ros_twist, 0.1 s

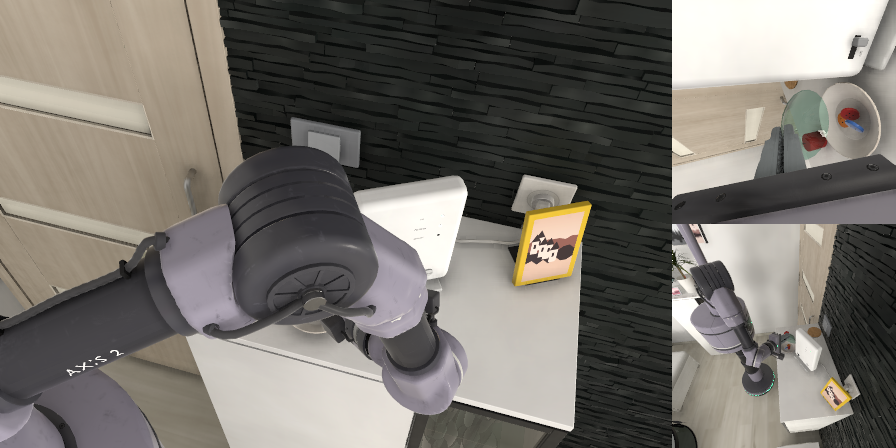R 417 -203 1254, 59 71 -38, -12 -39 -91, 4. Camera -47 -372 1988, 59 17 -79, 27 -96 0

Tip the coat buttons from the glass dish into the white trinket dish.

twist: {linear: {x: -0.007, y: -0.010, z: -0.002}, angular: {x: 0.13, y: -0.08, z: 0.01}}
gripper: {position: 0.000}
